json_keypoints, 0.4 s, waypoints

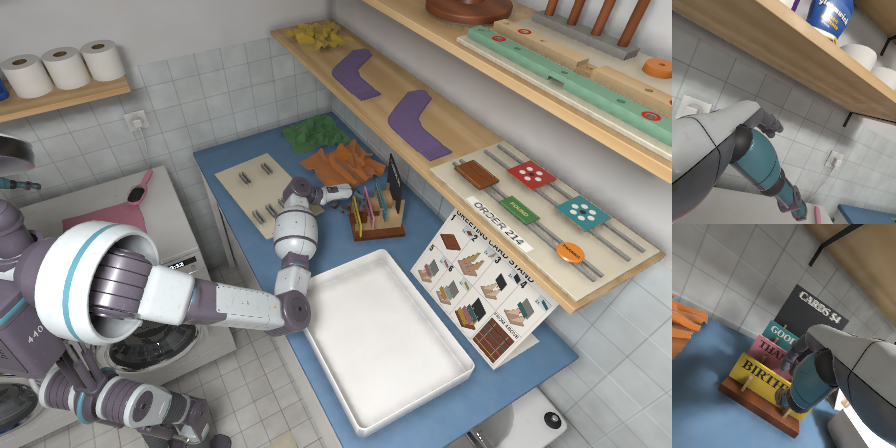R 743 -559 95, 19 -40 -89, 37 -81 45, 34, tips 19 37 153, 30 91 155, 6 92 154. L 501 544 292, 83 -42 -37, -54 -75 -37, 119, tips 21 14 152, 30 -130 154, 6 -130 154. Base. Camera -378 -734 1201, 67 14 -72, 20 -98 0
{"right": {"points": [719.7, -510.5, 202.6, 732.6, -537.2, 83.3, 752.7, -580.8, 107.2], "thumb": [19.3, 37.3, 152.9], "index": [29.7, 91.0, 154.7], "middle": [6.1, 91.6, 154.3]}, "left": {"points": [401.9, 594.4, 336.4, 463.6, 492.1, 266.0, 539.2, 596.8, 317.5], "thumb": [21.4, 13.5, 151.9], "index": [29.9, -129.6, 153.6], "middle": [5.8, -130.1, 154.5]}, "base": [0.0, 0.0, 0.000]}

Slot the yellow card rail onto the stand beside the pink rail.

{"right": {"points": [703.7, -455.2, 258.1, 715.8, -481.9, 138.7, 735.9, -525.1, 162.3], "thumb": [19.5, 37.7, 153.0], "index": [29.7, 91.0, 154.6], "middle": [5.8, 92.4, 154.4]}, "left": {"points": [401.6, 594.9, 335.7, 463.4, 492.6, 265.3, 539.0, 597.3, 316.8], "thumb": [21.3, 13.5, 151.9], "index": [29.9, -129.5, 153.6]}}
